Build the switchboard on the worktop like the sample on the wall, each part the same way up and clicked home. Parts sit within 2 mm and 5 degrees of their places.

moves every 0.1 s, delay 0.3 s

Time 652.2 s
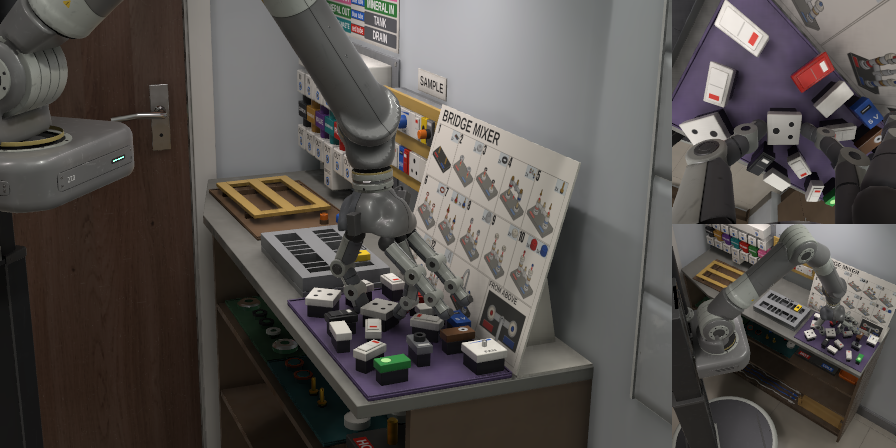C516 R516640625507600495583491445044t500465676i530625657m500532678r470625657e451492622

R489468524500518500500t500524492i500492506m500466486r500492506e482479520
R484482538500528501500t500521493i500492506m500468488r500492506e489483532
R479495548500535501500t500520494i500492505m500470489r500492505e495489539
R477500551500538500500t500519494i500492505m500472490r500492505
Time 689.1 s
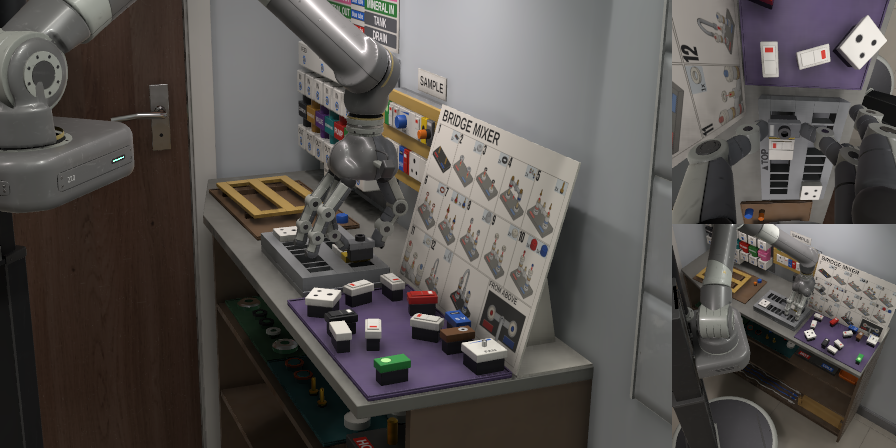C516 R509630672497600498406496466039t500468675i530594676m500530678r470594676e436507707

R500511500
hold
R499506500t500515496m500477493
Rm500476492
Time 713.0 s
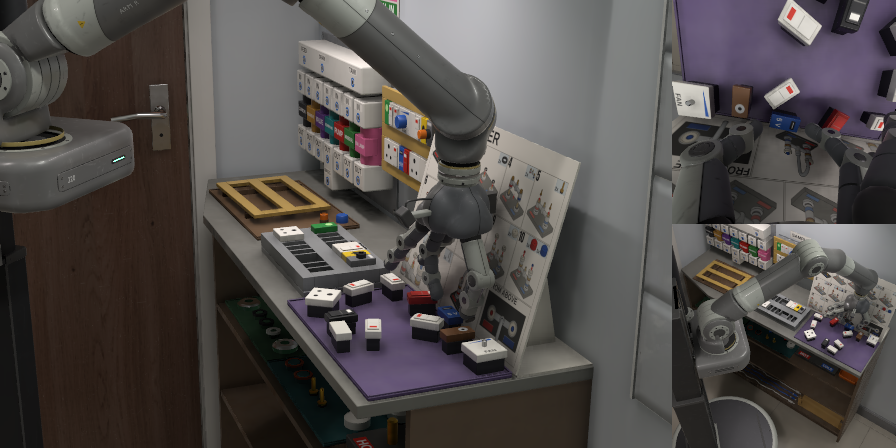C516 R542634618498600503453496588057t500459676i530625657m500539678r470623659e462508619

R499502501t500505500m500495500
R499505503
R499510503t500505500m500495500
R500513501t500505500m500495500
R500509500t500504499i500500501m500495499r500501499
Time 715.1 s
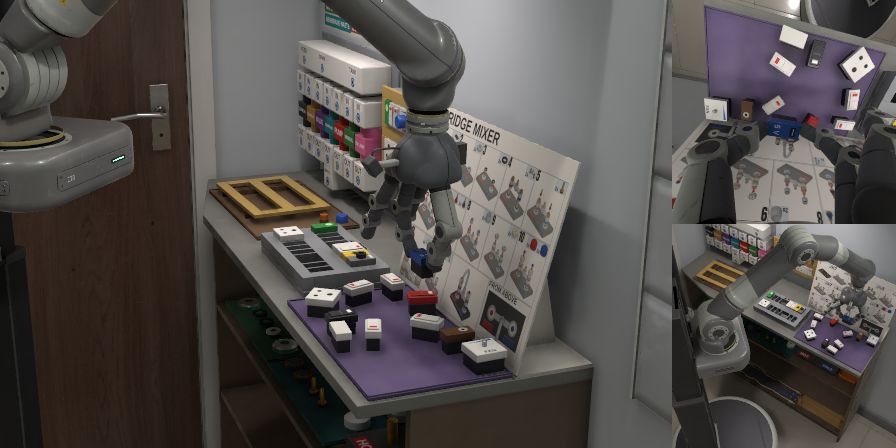C516 R530616616499600503453497588040t500467675i530606671m500530678r470603673e448489620

R468500543i500496502
R468500543500503500500t500511497m500483495
R468500542500508500500r500499500
R468499542500521501500i500498500m500484495
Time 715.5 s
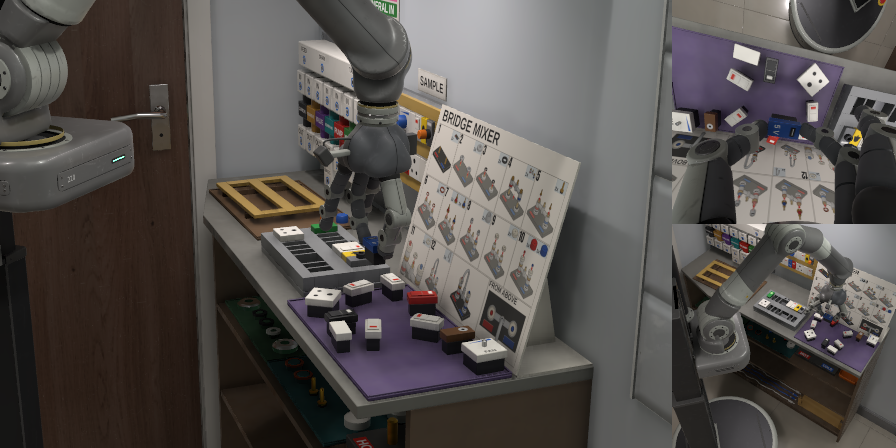C516 R512616633499600503452497588040t500467676i530600674m500530678r470598675e440480627

R468499542501534501500r500499500
R469500540501538501500i500498500m500483495r500498501
R471500537500539500500
R472500536500538500500
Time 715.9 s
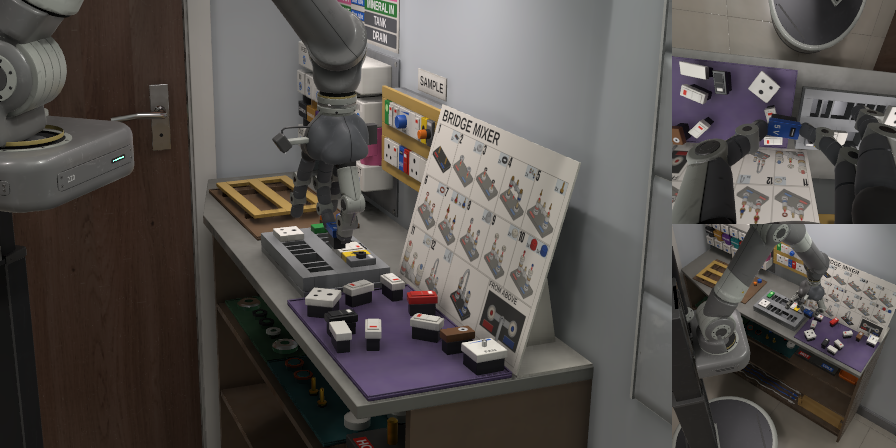C516 R498616652499600503467497595040t500467676i530596676m500531678r470597676e433473637

R473500536501537500500
R474500535501536501500
R474500534500536501500
R476499534500535500500
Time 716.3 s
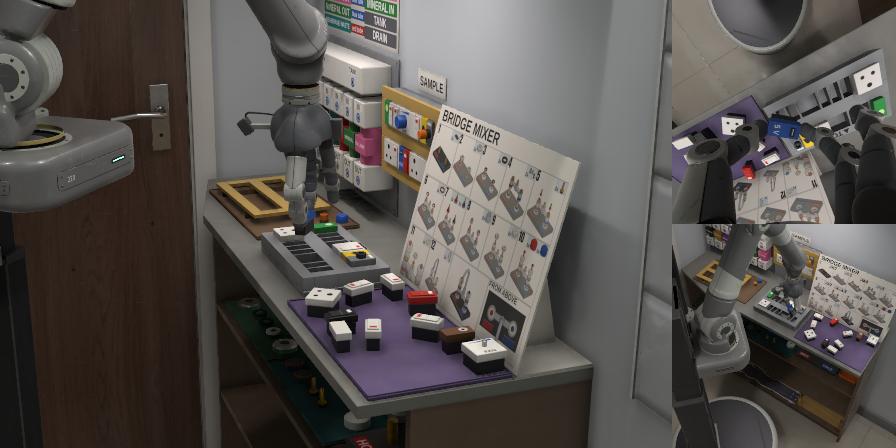C516 R484616669501600503525497597040t500467676i530594676m500530678r470595676e425469648

R492500533500529500500
R513501531501522501500e507508523
R525513523501512501500e521515522
R525526514e531520517
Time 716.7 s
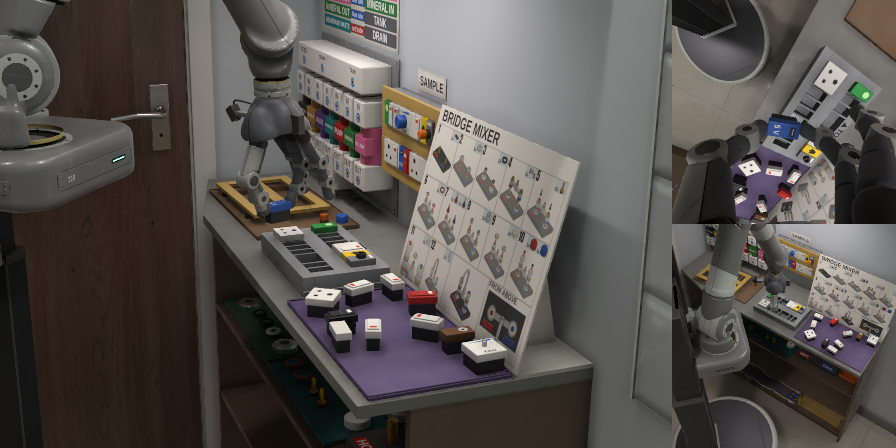C516 R473616684503600502572497570040t500467676i530594676m500530678r470595677e418467658

R516527506e527518511
R506521501e517512507
R501515499e510507503
R500510499e507505502
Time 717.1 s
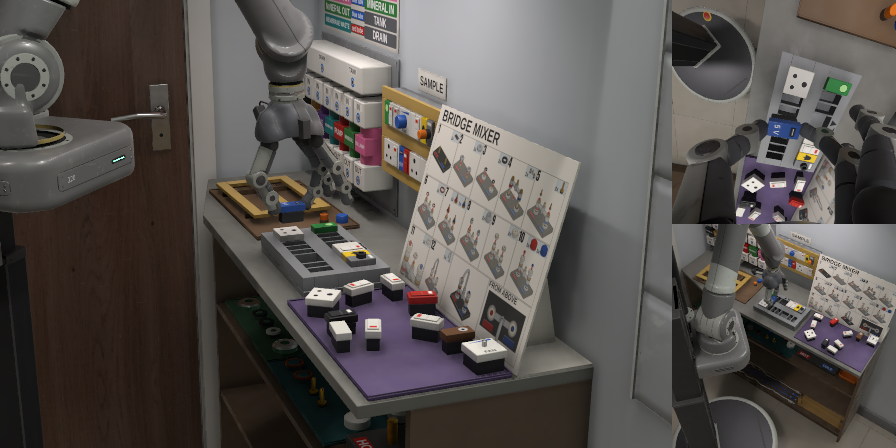C516 R481621694502600502585497553040t500467676i530594676m500530678r470595677e426473667

R500506499e504502501
R499502499500501499500e501501500
hold
hold
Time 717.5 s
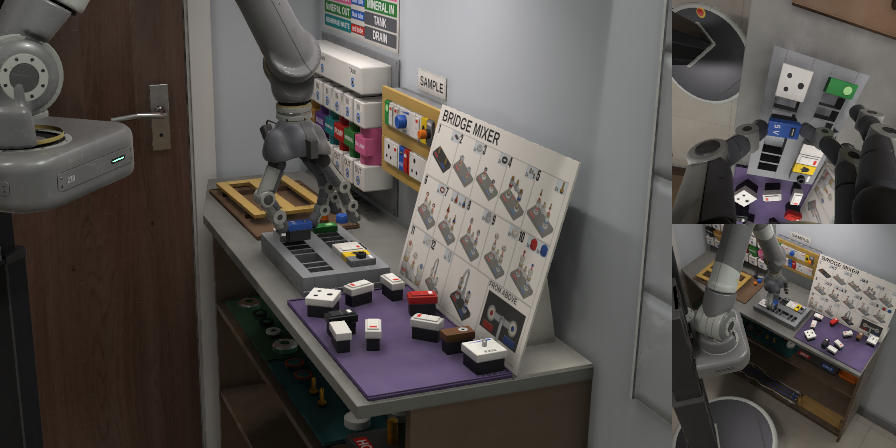C516 R482628695502600502584497553040t500467676i530594676m500530678r470595677e432477670

hold
R500500500
hold
hold
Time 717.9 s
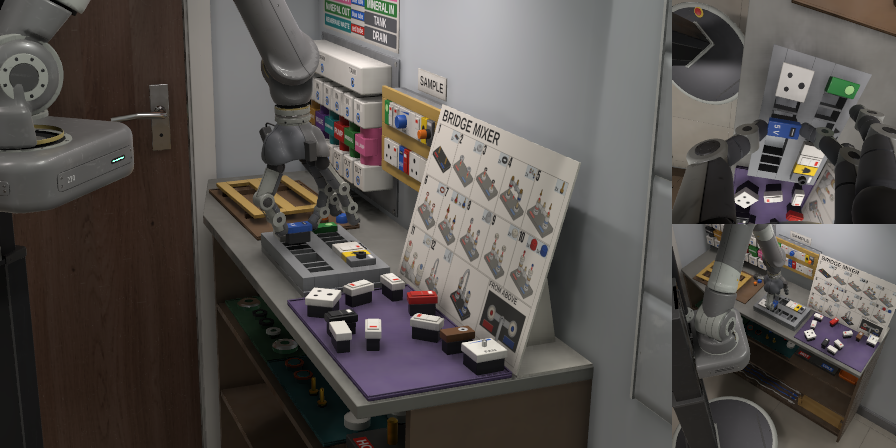C516 R482629695503600502585496553040t500467676i530594676m500530678r470595677e432477670

R500503500500503501500
R500507500501506501500
R501509500501505500500
R500509500
R500510500
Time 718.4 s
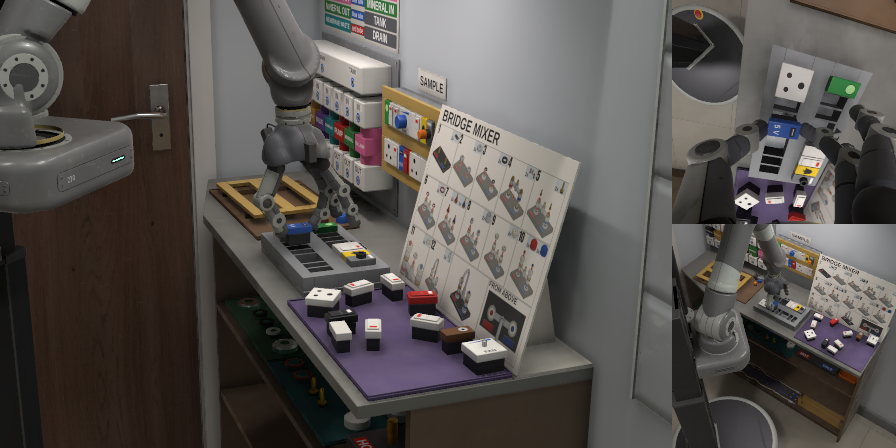C516 R482630695503600502586497551040t500467676i530594676m500530678r470595677e432477670

R500511500
R500508500
Rt500513497m500481495
Rt500514496m500479493
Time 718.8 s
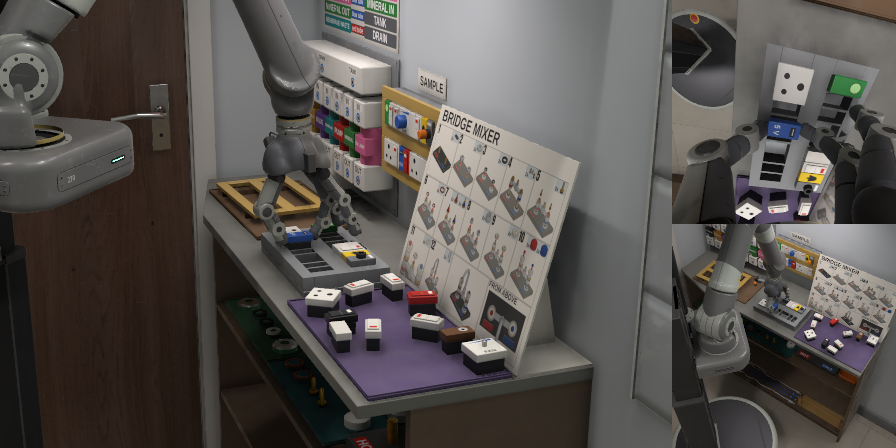C516 R482634695503600503588496547040t500467675i530594676m500530678r470595677e435480671

Rm500478493
Rt500511497m500483495
R500501500t500504499m500494499
R500500500t500499500m500501500
Rt500498500m500502500
R500498500t500497500m500503500
R499488500501500498500
R501479501502500495500t500498500i500504498r500504498
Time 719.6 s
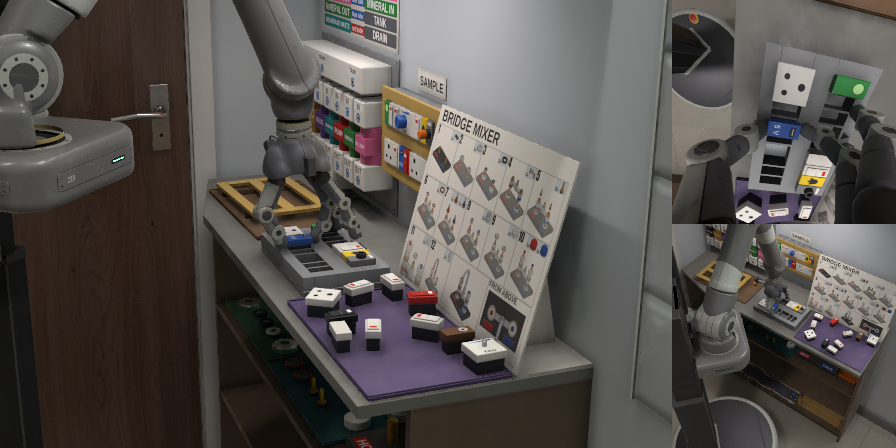C516 R482635695503600503588496547043t500466675i530594676m500532678r470595677e436481671

R512481506503500493500i500512495m500501500r500511494
R523490512503500492500i500520489m500501500r500517490
R521501510503500494500r500518489
R511506505i500516489r500516489
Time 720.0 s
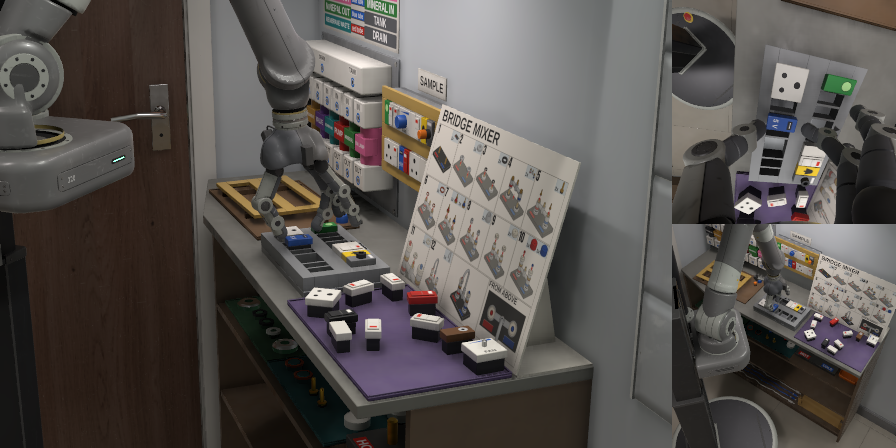C516 R483629695508600505588491547047t500463675i530596675m500534678r470597676e432477670

R503511501i500512491r500513490
R501515500500500499500i500509493m500501500
R501521501r500505496
R501524501t500497502
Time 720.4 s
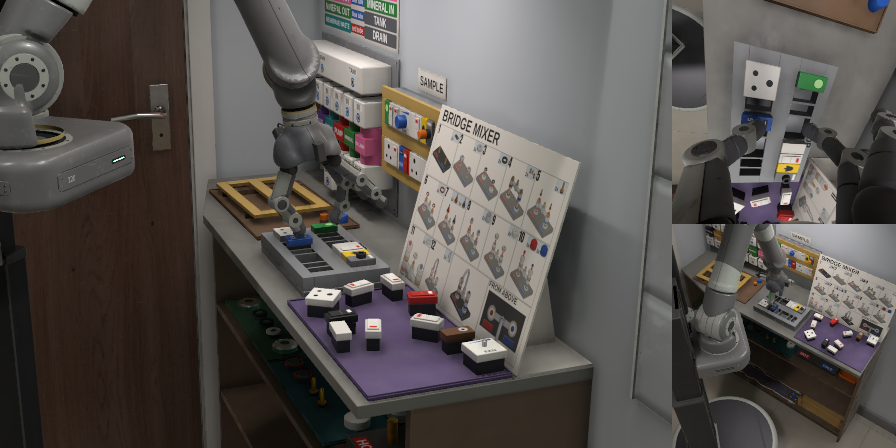C516 R490629699514599508587483547048t500463675i530615665m500535678r470615665e433478670

R502520501t500496503
Rt500495504
Rt500493505
Rt500492506
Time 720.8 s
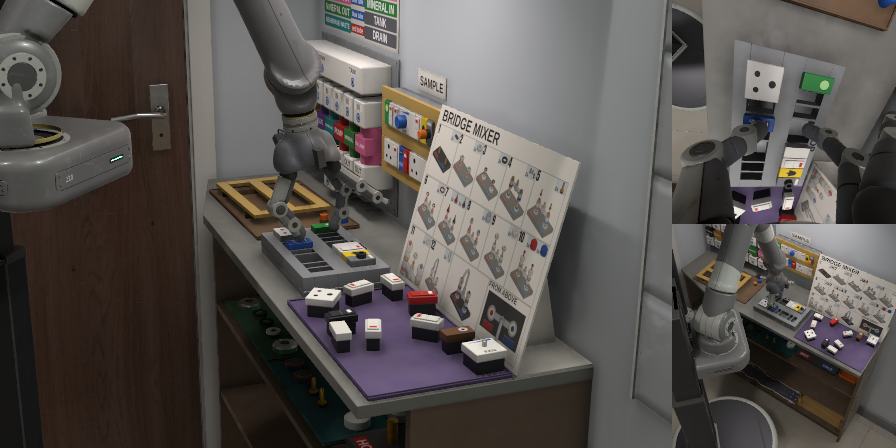C516 R490632699513599507587486547045t500467672i530623658m500535678r470624657e435480672

R503517502t500488506m500503500
R504508503t500486506i500501499
R505499503t500485505r500500499
R503493502t500487504
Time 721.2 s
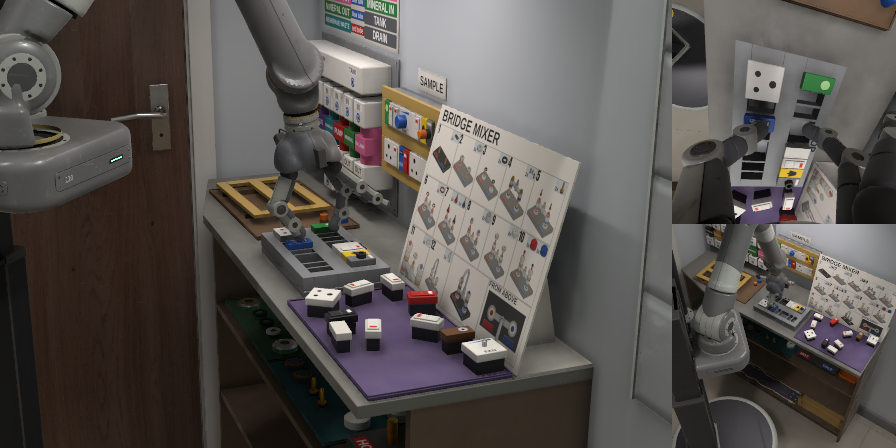C516 R490632699512599506587487547046t500466673i530624658m500535678r470624658e435480672

R499489497502502497500t500490502r500501499
R497487485501508498500t500499499
R497490472500516500500t500505497
R498495460500525501500t500507497
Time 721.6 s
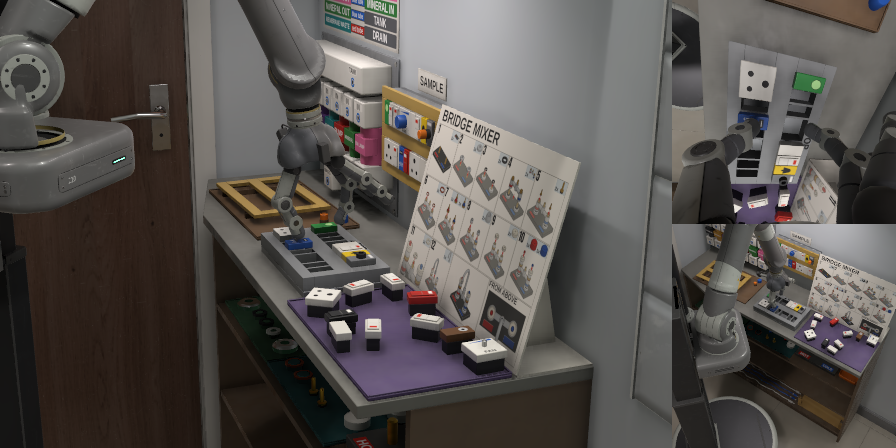C516 R492630700514599507587484547061t500453679i530624657m500538678r470623658e434479671

R499498451500531501500
R501500447500533502500t500503499
R504500447500534502500
R506500447499535503500
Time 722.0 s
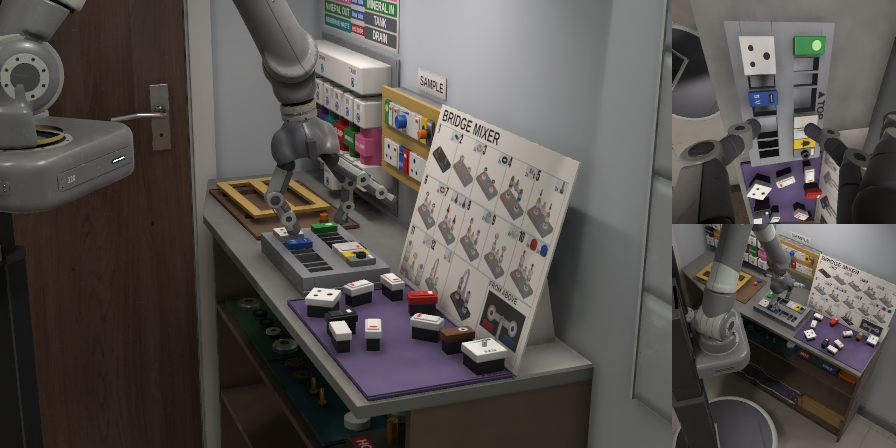C516 R491626686515599503597485519058t500457676i530624657m500538678r470625657e429475668

R507500448500534503500
R509501448500534502500
R511501447500535502500
R513500448501535502500
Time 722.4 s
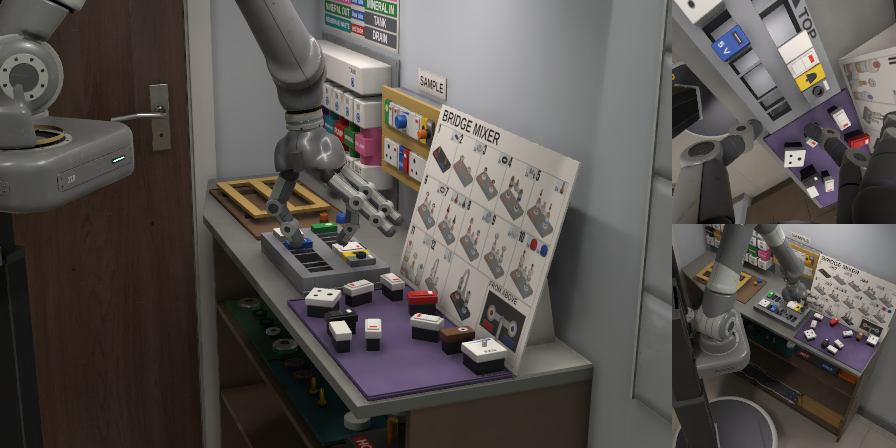C516 R493626662511599497594488468056t500459676i530624657m500538678r470625657e430474665

R514500449501535501500
R516500448501535501500
R517500449501534501500
R520500450502534501500
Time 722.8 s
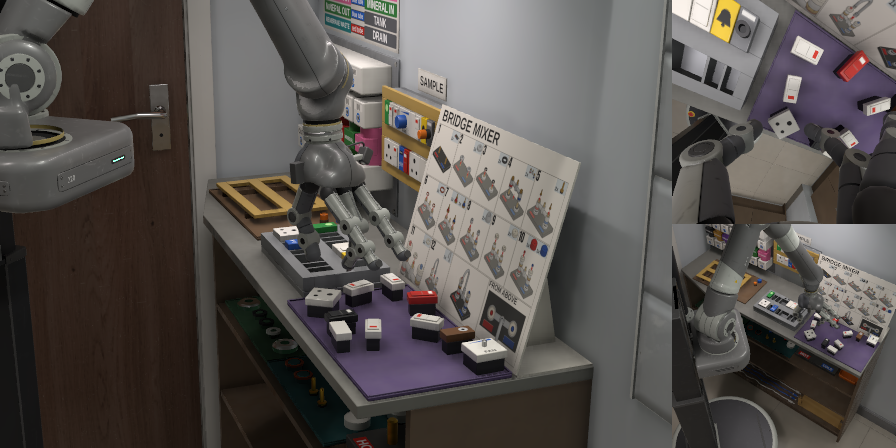C516 R498626639505600494564492424056t500459676i530624657m500538678r470625657e436478661

R521502452502534500500e526522491
R520510459501530500500
R518518470501523499500
R511520483500512499500
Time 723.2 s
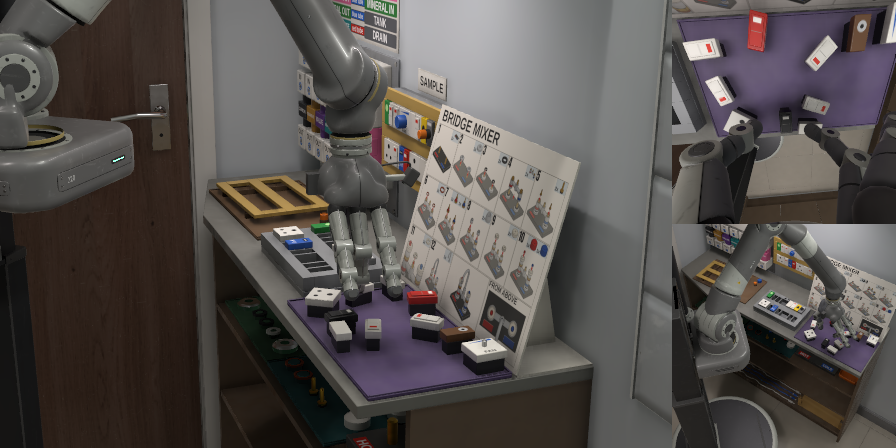C516 R506626617500600495516495401056t500459676i530624657m500538678r470625657e446484656

R503516494
R500509500499500499500
hold
hold
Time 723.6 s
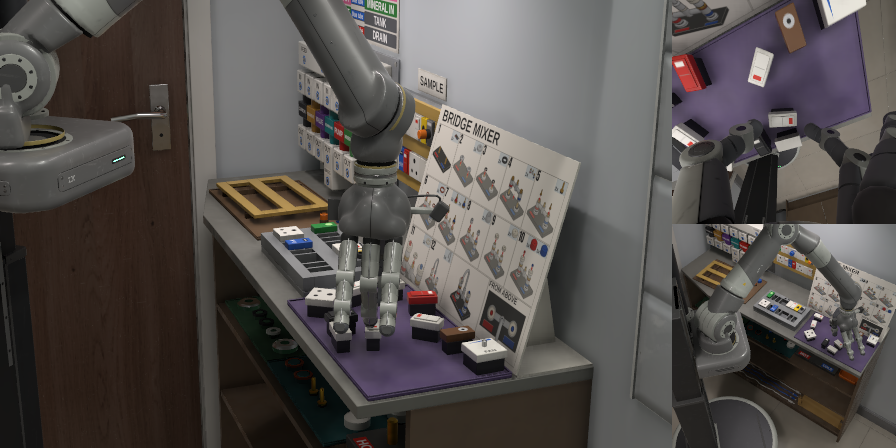C516 R512633606499600497487497401056t500459676i530624657m500538678r470625657e457495653

hold
hold
hold
hold
R500500501
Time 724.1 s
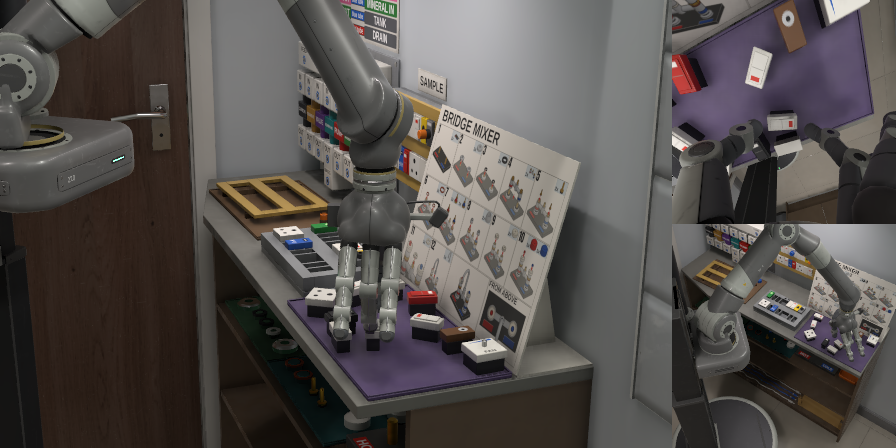C516 R512634606500600496487496401056t500459676i530624657m500538678r470625657e458496653

hold
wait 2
R500509500t500505500m500496500
R500517500500501500500
R500513500t500505500m500496500
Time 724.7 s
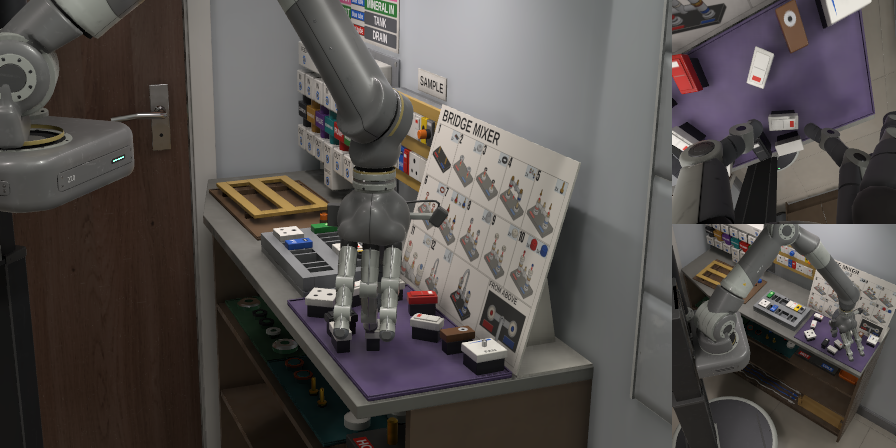C516 R512634606500600496487496401056t500459676i530624657m500538678r470625657e457496653

Rt500505500m500496500
Rt500505500m500496500
R499497500t500501500m500500501
R500484500t500510497i500498502m500485496r500497502
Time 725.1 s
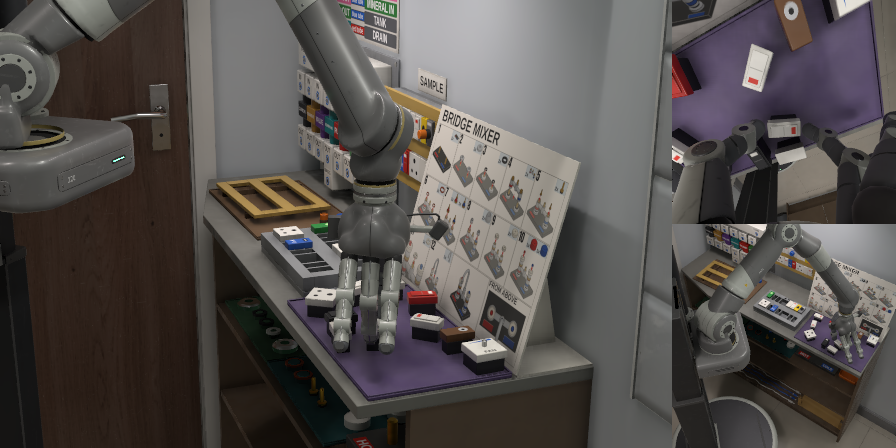C516 R513639606500600496487496401049t500463676i530624657m500535678r470625657e460499652

R500469502500499500500t500523492i500493506m500465486r500493506
R496463511500493500500t500534486m500452476r500493506
R492467523500487501500t500530489i500492506m500458481r500492506
R488481536500479501500t500528490i500492506m500460483r500492506
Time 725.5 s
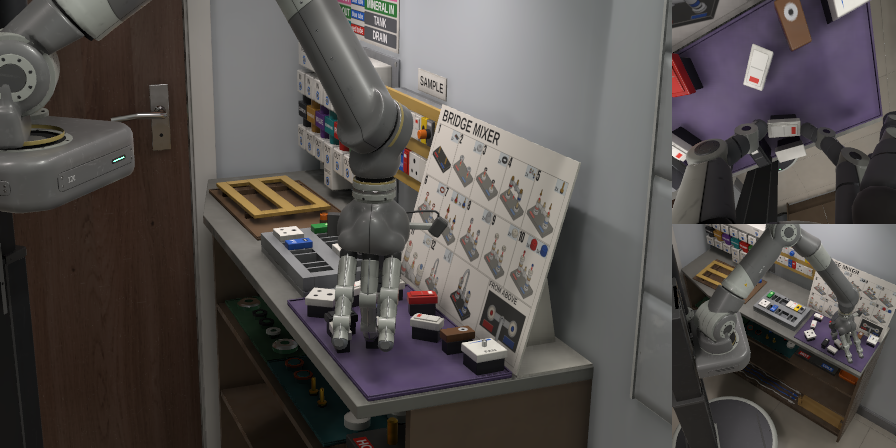C516 R512637606500600496487496401042t500466676i530624657m500532678r470624658e458497653

R485494546500473501500t500526491i500492506m500462485r500492506
R484500550500470500500t500524492i500492505m500464486r500492505
R484500551500470500500t500523493i500492505m500466487r500492505
R483500551501470501500t500521493i500492505m500467488r500492505
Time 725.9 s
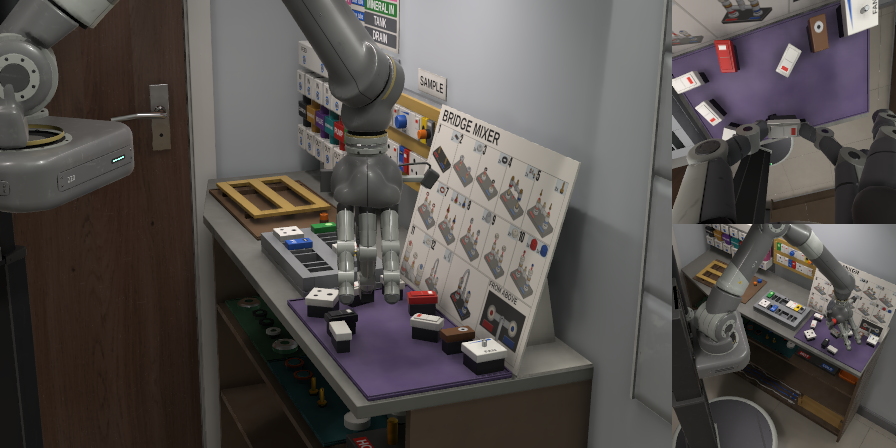C516 R509623616501600496506496400038t500468675i530615665m500530677r470615665e448486657

R483500550501471501500i500492505m500469489r500492505
R484500550500471501500t500520494i500493504m500470489r500493504
R483500551500470501500t500519494
R483500551501470501500m500471490
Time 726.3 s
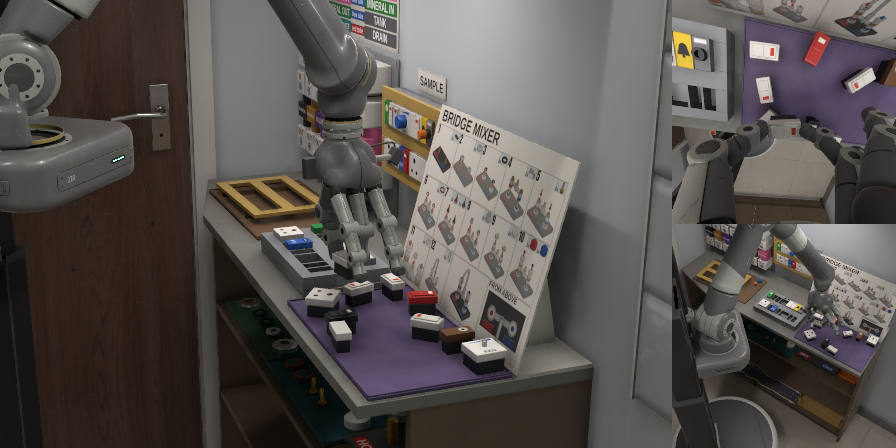C516 R502623638502600497550496413038t500468675i530606671m500530677r470605671e439480661

R484500550501471500500i500498501r500498501
R483500550501471500500
R484500550501470500500
R483500550500471500500
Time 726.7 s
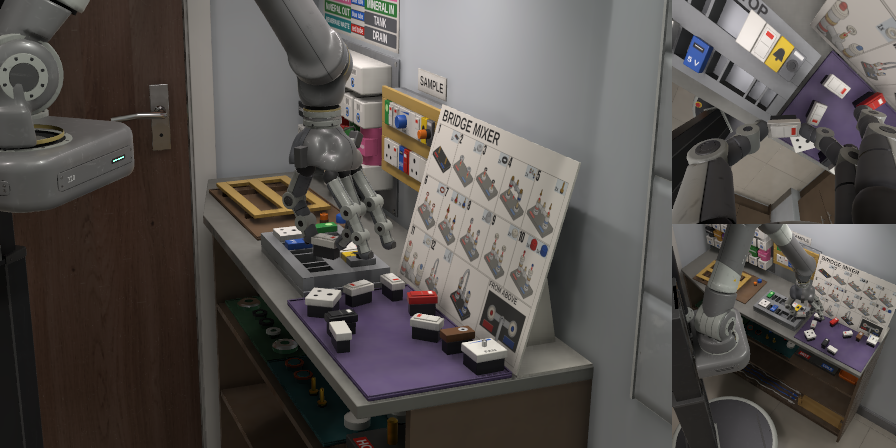C516 R494623660503600498583496445039t500468675i530599675m500530677r470599675e432476666

R484500550500471500500
R485502548501472501500
R486504542501475501500
R491508526500485500500
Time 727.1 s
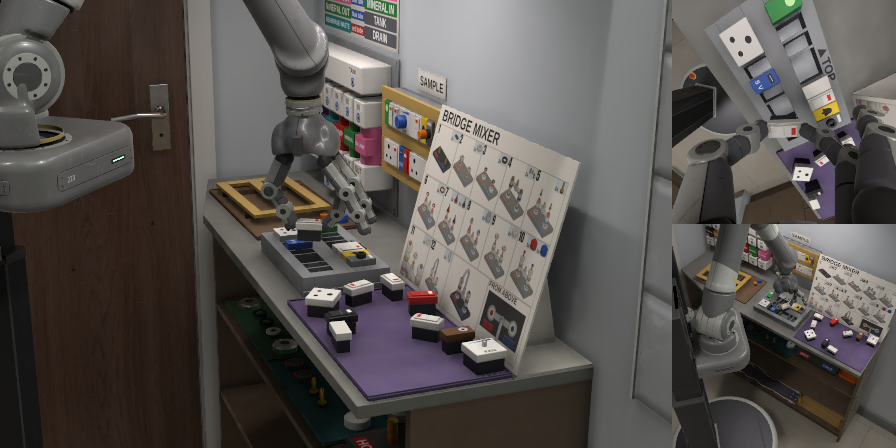C516 R487623682504600499599496487039t500468675i530598675m500530677r470598676e427474670

R496511511500494500500
R499512503501498500500
R500509500
R500505499
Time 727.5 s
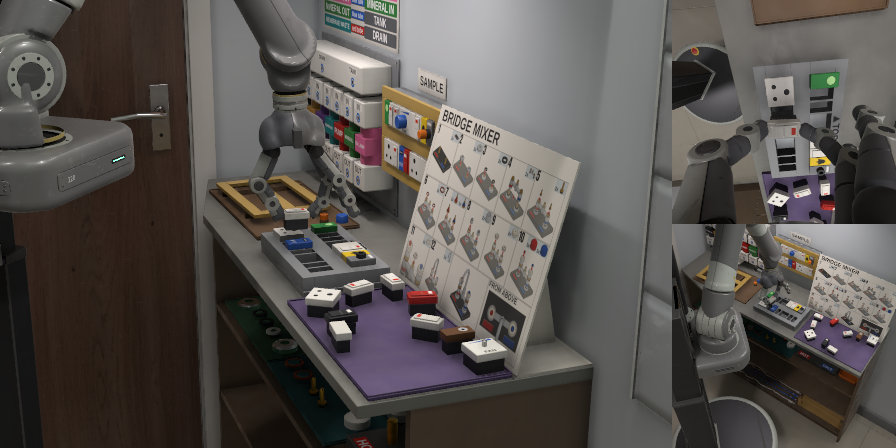C516 R481625700503600500598497522039t500468675i530598675m500530677r470598676e426476675

hold
hold
hold
hold
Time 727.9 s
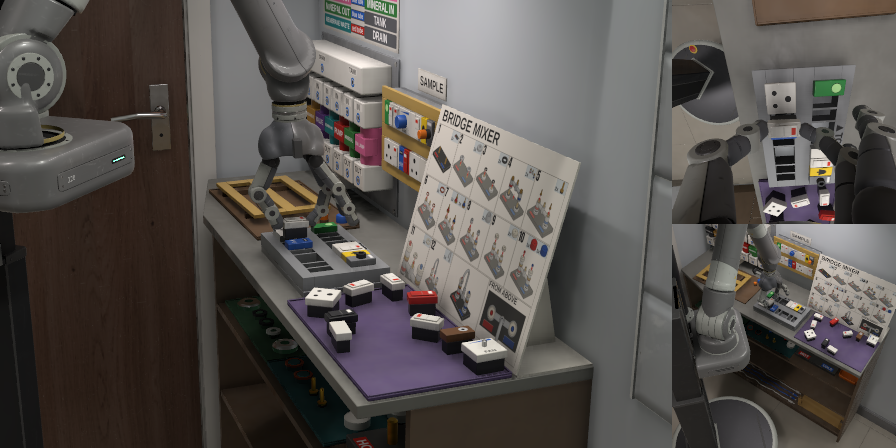C516 R481629701503600501597497524039t500468675i530598675m500530677r470598676e429478676

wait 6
R499503499500498499500
R498506499501497499500
R499508499
R500509499
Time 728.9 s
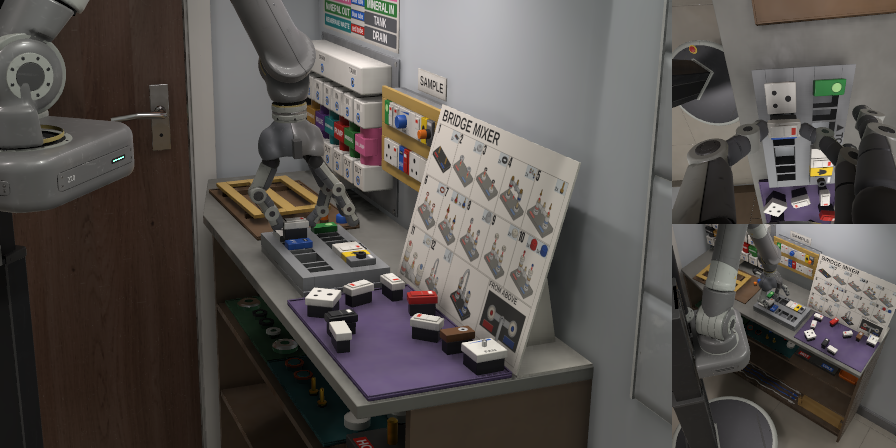C516 R481629700503600501597497524039t500468675i530598675m500530677r470598676e429478676

R500511500
R499511500
R499508500
hold
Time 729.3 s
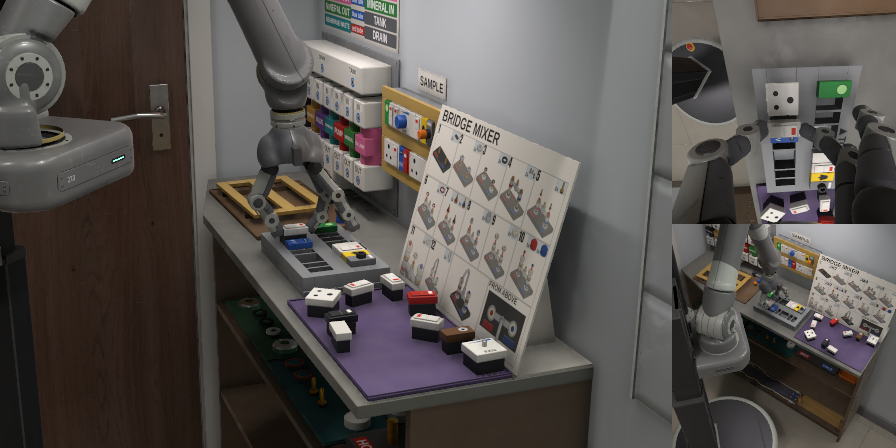C516 R480633700504600502596496526039t500468675i530598675m500530677r470598676e431479676

hold
hold
R500501500t500514496m500478493
R500500500t500505499m500492498
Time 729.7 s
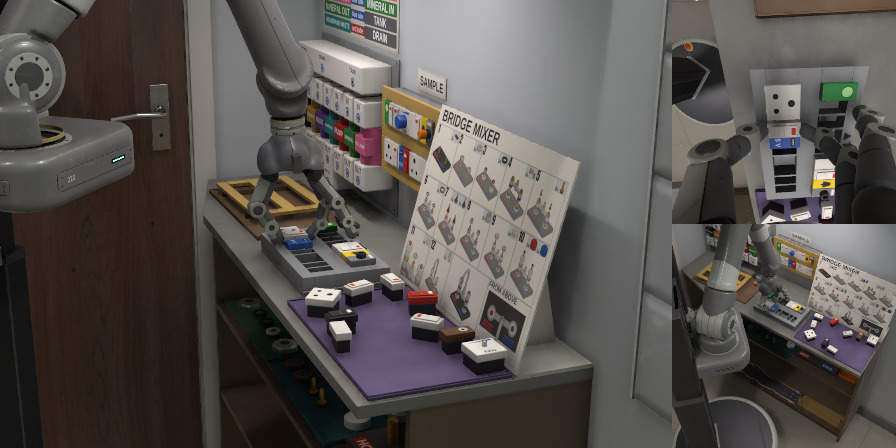C516 R480635700504600502596495526039t500468675i530598675m500530677r470598676e433481677

Rt500499500m500501500
R500497500t500498500m500502500
R500487500500500498500t500497500m500502500
R502477500501500495500
R513480504502500493500i500505497m500501500r500505497
R525490506502500492500t500498500i500515491m500502500r500515491
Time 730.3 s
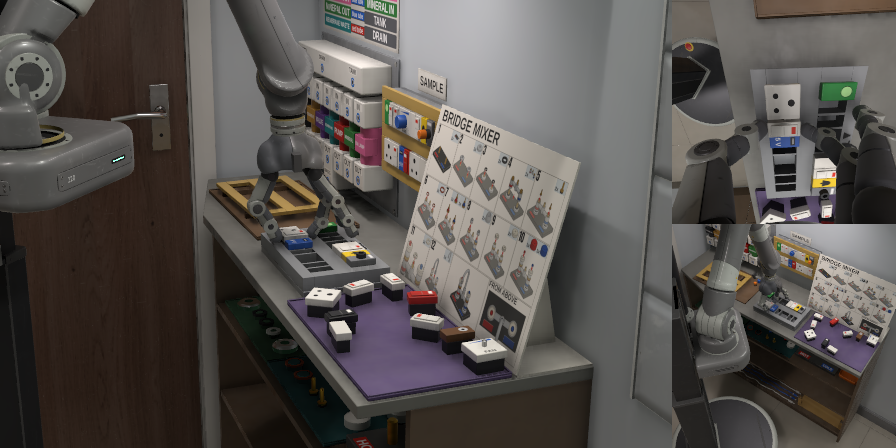C516 R480635700504600502596496526043t500466675i530598675m500533677r470598676e432480677

R523500506501500494500i500516490r500516490
R512506504500500497500i500516489r500516489
R503511501i500513490m500501501r500514490
R501515500500500499500i500510492r500511492
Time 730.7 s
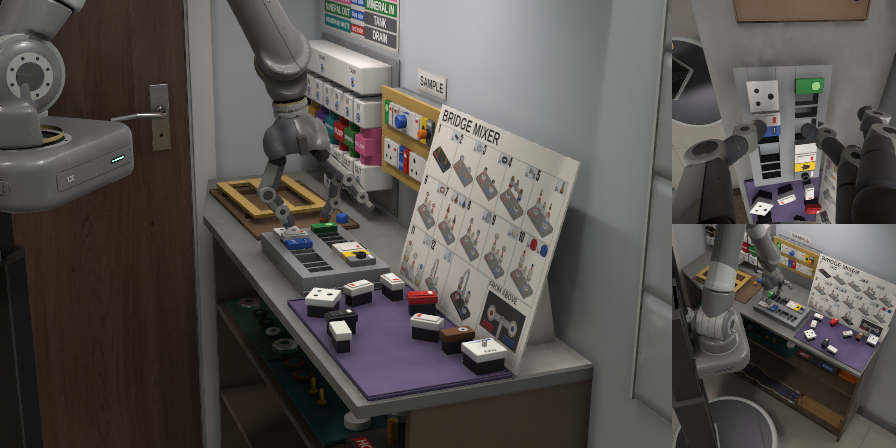C516 R488627702515599505595485526047t500464675i530607670m500534677r470606671e427477676

R501520500t500498501
R502524500t500496502
R503524500t500494504r500501499
R502502501500500500500t500493504 B500500500
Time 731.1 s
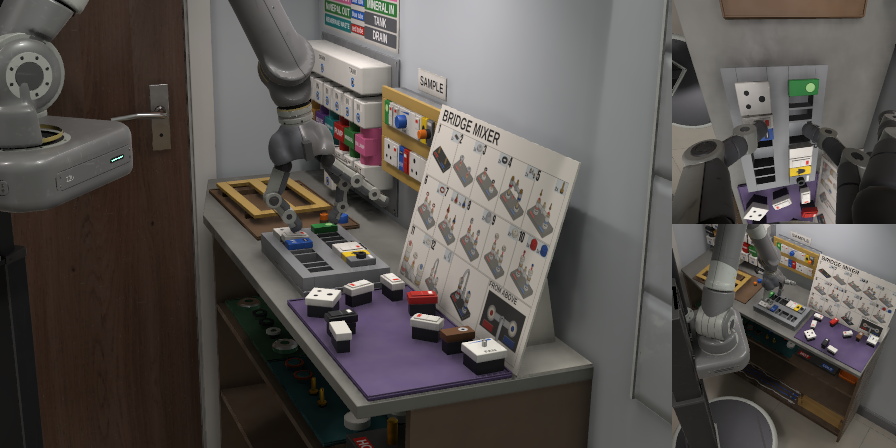C516 R489630703516599504595484526047t500466674i530621660m500535678r470622659e430479678

R500502500t500494504
Rt500494503
hold
Rt500494502
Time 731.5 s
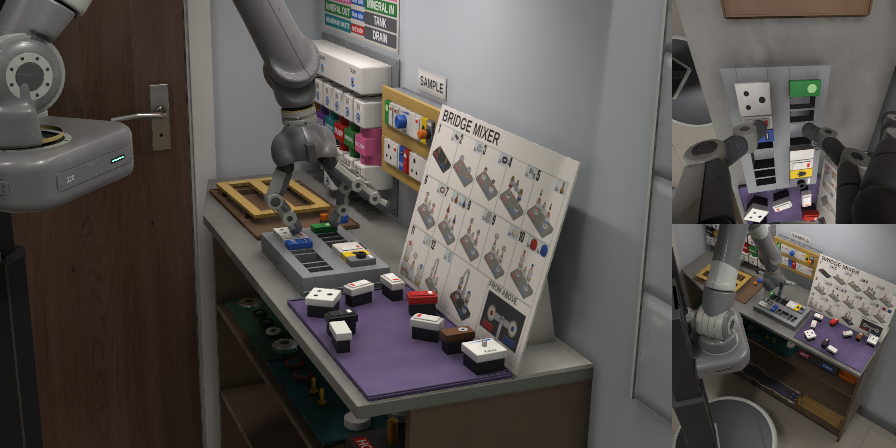C516 R489631703513599503596487526047t500465675i530623658m500536678r470623659e431480678

R499504500t500493502
R499503500
R499502500t500493501
Rt500493501
R499500497t500503500i500502499m500495500r500502498
